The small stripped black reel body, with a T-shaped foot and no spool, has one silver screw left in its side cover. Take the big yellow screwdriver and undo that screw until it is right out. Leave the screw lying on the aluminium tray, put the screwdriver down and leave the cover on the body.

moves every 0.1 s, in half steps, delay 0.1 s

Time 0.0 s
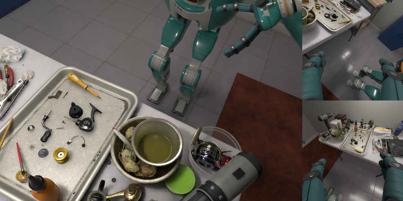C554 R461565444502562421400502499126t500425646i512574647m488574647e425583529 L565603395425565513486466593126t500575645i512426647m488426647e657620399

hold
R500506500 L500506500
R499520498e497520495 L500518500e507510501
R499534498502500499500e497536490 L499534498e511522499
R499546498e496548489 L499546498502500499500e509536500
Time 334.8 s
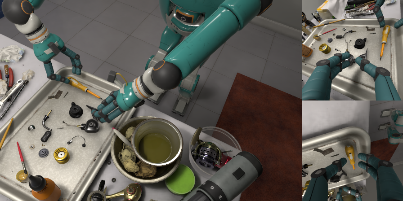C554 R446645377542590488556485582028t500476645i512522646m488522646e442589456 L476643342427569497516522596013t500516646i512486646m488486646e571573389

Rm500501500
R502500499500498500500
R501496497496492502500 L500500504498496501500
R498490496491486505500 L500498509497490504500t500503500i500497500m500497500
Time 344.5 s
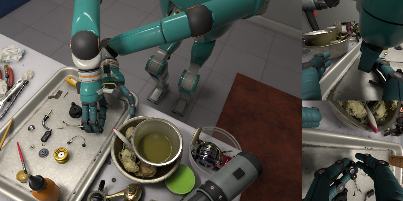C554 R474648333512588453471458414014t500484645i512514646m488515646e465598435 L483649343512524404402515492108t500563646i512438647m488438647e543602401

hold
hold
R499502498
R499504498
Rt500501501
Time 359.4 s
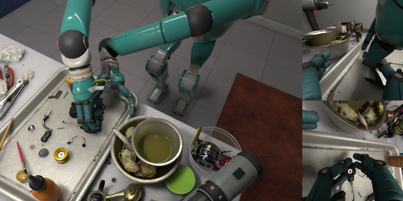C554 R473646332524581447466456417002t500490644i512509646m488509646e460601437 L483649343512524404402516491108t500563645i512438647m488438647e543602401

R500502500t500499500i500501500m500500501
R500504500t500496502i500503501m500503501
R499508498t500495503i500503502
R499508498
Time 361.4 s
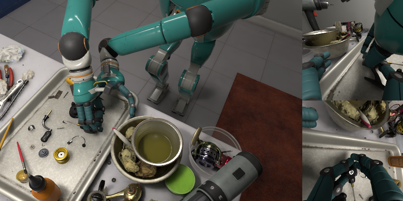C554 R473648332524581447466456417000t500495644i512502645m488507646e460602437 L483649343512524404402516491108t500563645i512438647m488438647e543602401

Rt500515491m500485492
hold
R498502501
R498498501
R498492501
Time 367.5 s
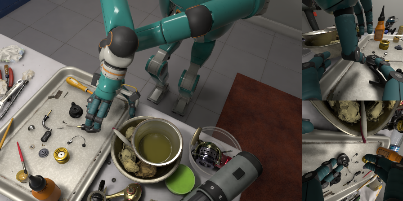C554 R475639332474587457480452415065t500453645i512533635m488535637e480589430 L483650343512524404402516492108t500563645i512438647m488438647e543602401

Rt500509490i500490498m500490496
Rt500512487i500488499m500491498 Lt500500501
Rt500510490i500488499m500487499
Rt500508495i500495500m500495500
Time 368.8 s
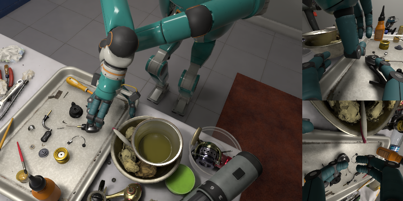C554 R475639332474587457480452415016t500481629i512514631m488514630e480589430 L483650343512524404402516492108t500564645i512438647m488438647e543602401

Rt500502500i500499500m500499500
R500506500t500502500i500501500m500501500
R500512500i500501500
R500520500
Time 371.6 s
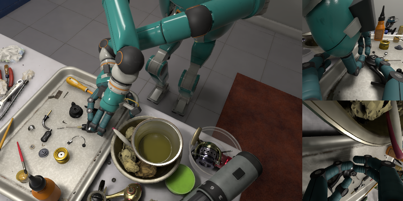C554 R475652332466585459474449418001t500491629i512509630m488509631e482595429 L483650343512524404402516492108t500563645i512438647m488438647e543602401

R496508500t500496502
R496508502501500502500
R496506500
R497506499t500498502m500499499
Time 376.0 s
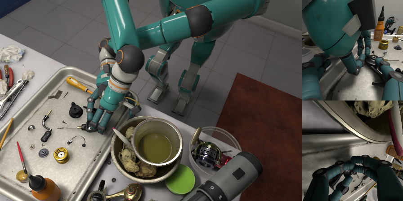C554 R475651332466584459474449418000t500495628i512504630m488507631e481594429 L483650344511524404401515492108t500564646i512438647m488438647e543602401

R500492500t500502499m500497498
hold
hold
Ri500498499
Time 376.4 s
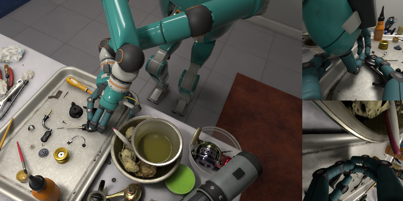C554 R475650332466584459474449418000t500495628i512504630m488506630e481593429 L483650344512524404401515492107t500563645i512438647m488438647e543602401

Rm500498499
hold
hold
R499500498
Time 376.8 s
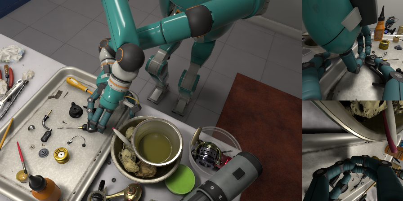C554 R475650333466584459474449418000t500495628i512504630m488506630e481593429 L483650343512524404402515492107t500563645i512438647m488438647e543602401

R499496498
R502496499
R500496500 Lt500499501
R500498500
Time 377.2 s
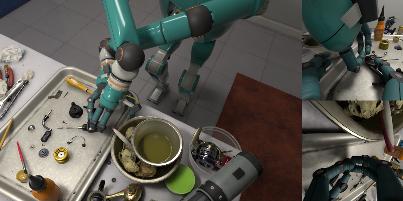C554 R475649332466584459474449418000t500495628i512504630m488505630e481593429 L483650343512524404402515492107t500563645i512438647m488438647e543602401

hold
hold
R499500498 L501500497
R499498498 L502494499
R500496500 L505486509501500497500
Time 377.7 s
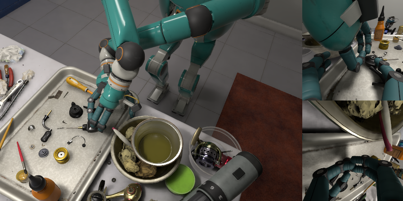C554 R475649332466584459474449418000t500495628i512504630m488505630e481593429 L483650344512524404402516492107t500562646i512438647m488438647e543602401

R501496502 L507480526499504498500t500501500
R504498507501500497500 L514478550500512500500
R508500514503500494500 L525478566502520499500t500501499
R512498521506498490500 L545476557500526500500
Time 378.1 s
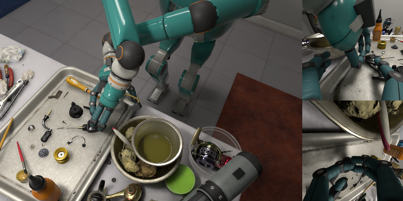C554 R475648333466585459474450418000t500495628i512504630m488505630e480592430 L485646349508524403401517496107t500563646i512438647m488438647e546596399

R514498526507498487500 L566478541500530500500
R514500526507498487500 L578480530500530500500
R515502528508498486500 L581478526499532498500
R515506528511496487500 L582476525499532498500e588440472
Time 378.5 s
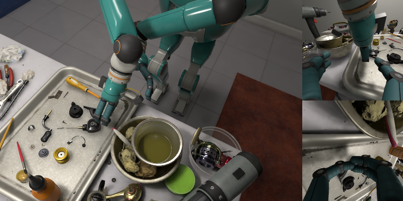C554 R478648338474589462471456415000t500495628i512504630m488505630e475589432 L497641360486524404403516518107t500563645i512438647m488438647e560581391

R513508527511496487500 L582478525500532500500e589446479
R514510526511496487500 L569482521500526500500
R512510525512496489500 L550486516500520500500
R511514524513496491500 L528494510
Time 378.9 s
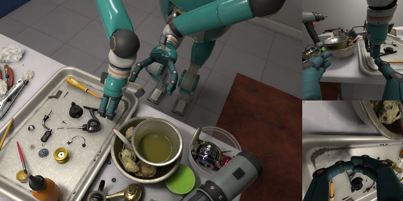C554 R482650345484594469470465411000t500495628i512504630m488505630e471588434 L514636365464524410410517540108t500563645i512438647m488438647e579570386

R511516519510496490500
R507520512509496491500 L500498500500500500500
R502518508508498493500
R502510504505498497500
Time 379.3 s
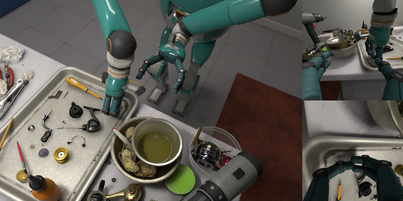C554 R484653349492597476471475408000t500495628i512504630m488505630e469590434 L517635367460524412412517545108t500563645i512438647m488438647e583569385

hold
hold
hold
R500504500
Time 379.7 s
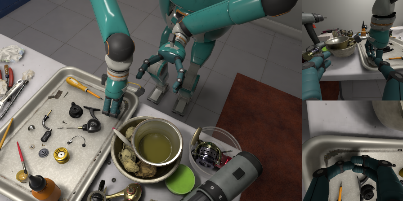C554 R484655349493597478471477407000t500495628i512504630m488505630e469591434 L517635367460524412412517545108t500563645i512438647m488438647e583569385

R500508500
R498508501
R498506501
R496504502
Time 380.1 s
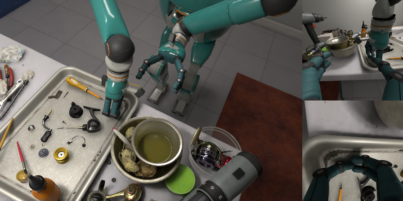C554 R484656349493597478471477407000t500495628i512504630m488505630e469592434 L517635367460524412412517545108t500563645i512438647m488438647e583569385

R496504502
Rt500499500i500501500m500501499
Rt500495501i500504500m500504500
Rt500492502i500507501m500506501
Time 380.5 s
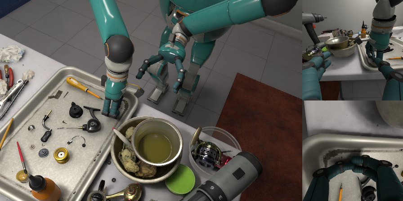C554 R484656350493597478471477407000t500495628i512505630m488505630e469592434 L517635367460524412412517545108t500563645i512438647m488438647e583569385

Rt500492502
Rt500493502
Rt500495502
Rt500496502
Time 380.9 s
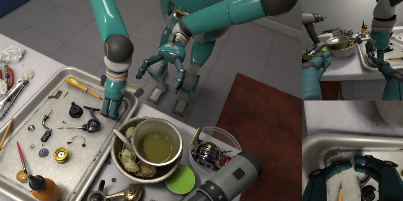C554 R484656350493597478471477407005t500489629i512511631m488511631e469592434 L517635367460524412412517545108t500563645i512438647m488438647e583569385

Rt500496502
hold
hold
hold
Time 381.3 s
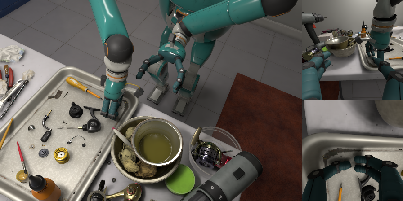C554 R484656350493597478471477407007t500487629i512511631m488511631e469592434 L517635367460524412412517545108t500563645i512438647m488438647e583569385

hold
R501502502t500494502i500503500m500504500
R501498502t500492502i500504500m500505500
R502490499t500489502i500506500m500506500
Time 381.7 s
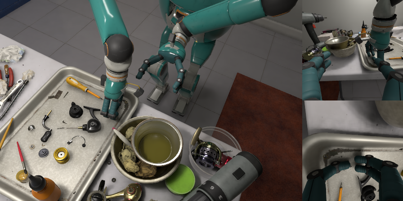C554 R484656350493597479471478407011t500485629i512512631m488513631e469592434 L517635367460524412412517545108t500563645i512438647m488438647e583569385

R502484499t500492501i500504500
R502480499t500494500i500506500m500506500
R500480500t500499499i500505500
R499486498t500501499
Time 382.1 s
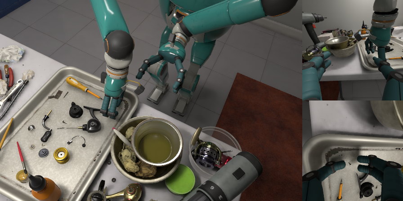C554 R484652350493597478471477407026t500476630i512519631m488519631e469591434 L517635367460524412412517545108t500563645i512438647m488438647e583569385

Rt500502499
R500500500
Rt500501500
R497500499500502500500t500497500i500504500m500504500
R486498496496508502500t500490501i500510500m500510500
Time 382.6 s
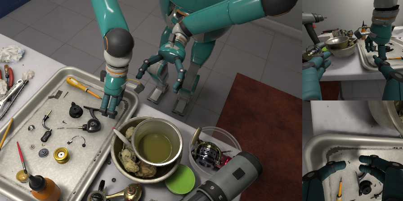C554 R484651350493597478471477407027t500477629i512521631m488521631e469590434 L517635367460524412412517545108t500563645i512438647m488438647e583569385

R474498494491516505500
R460494494489520506500t500494500e486486512
R453490494489522504500e485486510
R451494495489522504500e482492512
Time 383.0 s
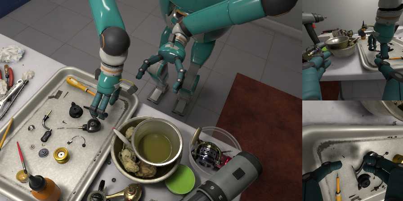C554 R477650348487596474461471413045t500468630i512531631m488530631e467588436 L517635367460524412412517545108t500563645i512438647m488438647e583569385

R456500495491518505500e488494511
R468508495493512504500
R478510494496506502500
R488514495
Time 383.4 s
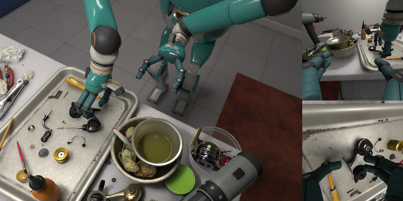C554 R468651347481593470451464420046t500468629i512531631m488531631e465587438 L517635367460524412412517545108t500563645i512438647m488438647e583569385

R494510494
R499506494
R500504496
R502502495
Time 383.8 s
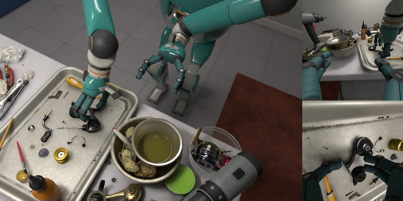C554 R467652346481593470451464420046t500468629i512531631m488531631e465589437 L517635367460524412412517545108t500563645i512438647m488438647e583569385

R503502494
R505500493
R505500493
R508500493
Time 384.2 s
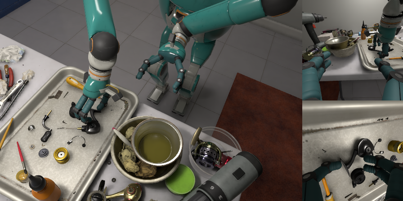C554 R468653345481593470451464420046t500468630i512531631m488531631e467590436 L517635367460524412412517545108t500563645i512438647m488438647e583569385

R508500493
R507500492
R507500492
R504500495
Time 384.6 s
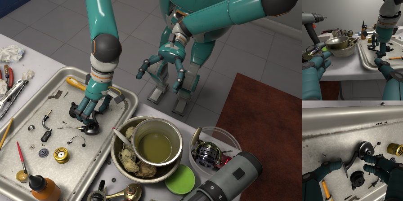C554 R469653343481593470451464420046t500468630i512531631m488531631e469591434 L517635367460524412412517545108t500563645i512438647m488438647e583569385

hold
hold
R502496504
R504490507
R502480508
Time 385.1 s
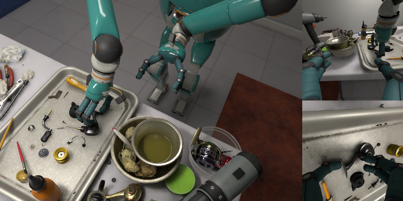C554 R470653343481593470451464420046t500468630i512531631m488531631e469591434 L517635367460524412412517545108t500563645i512438647m488438647e583569385

R502470508t500498501i500502501m500502501
R502458512496498502500
R503450519493496504500t500497503i500504505m500505505
R503444530493494504500t500495506i500505506m500506506 L500500500
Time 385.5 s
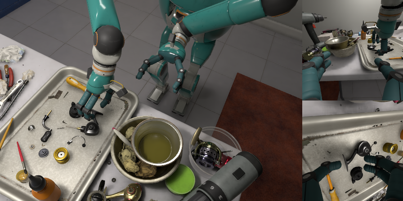C554 R471646345481593468452463420049t500467630i512532632m488532632e467586436 L517635367460524412412517545108t500563645i512438647m488438647e583569385

R505442543493494504500t500496505m500504505
R505442554491494505500t500494509i500506509m500506509
R507444562491494505500t500498504i500502503m500501503
R509450566493494504500t500493508i500507507m500506507
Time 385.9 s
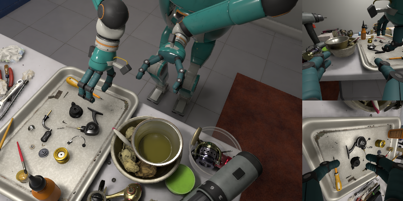C554 R472633354479590461457456421061t500461637i512539639m488539639e459575446 L517635367460524412412517545108t500563645i512438647m488438647e583569385

R507456562495494503500t500498502i500501502m500501502
R506466552496496502500t500493504i500506504m500506504e467488543
R505476538496496502500i500504502m500504502e472504527
R502490520e484506513
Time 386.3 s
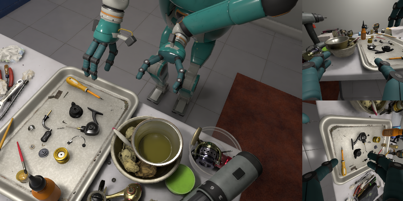C554 R473623367478587456462450422072t500455644i512544645m488544645e451568458 L517635367460524412412517545108t500563645i512438647m488438647e583569385

hold
hold
hold
hold
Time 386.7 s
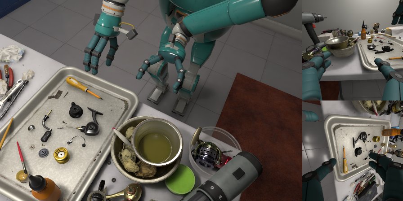C554 R473622369478586455463450422080t500451645i512548646m488548646e448569460 L517635367460524412412517545108t500563645i512438647m488438647e583569385

hold
hold
hold
hold
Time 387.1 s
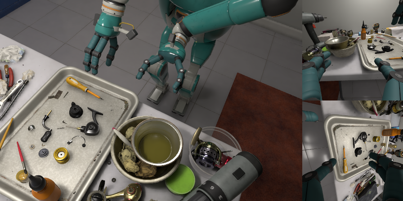C554 R473622369478587455463450422080t500451645i512548646m488548646e448569460 L517635367460524412412517545108t500563645i512438647m488438647e583569385

hold
hold
hold
hold
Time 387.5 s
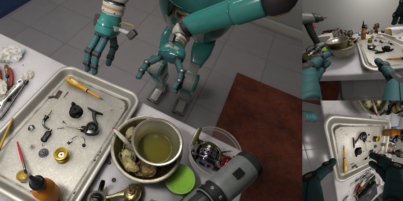C554 R473622369478587455463450422080t500451645i512548646m488548646e448569460 L517635367460524412412517545108t500563645i512438647m488438647e583569385

done
